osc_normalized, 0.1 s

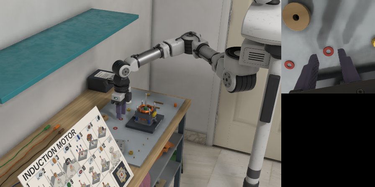R 733 27 860, 0 1 -100, -1 -100 -1, 34. Base. Camera 102 1380 1733, 33 -83 -46, -93 -38 2

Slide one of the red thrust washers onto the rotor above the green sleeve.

[0.004, -0.001, -0.034, 0.000, 0.000, 0.000, 0.38, 0.000, 0.000, 0.000]
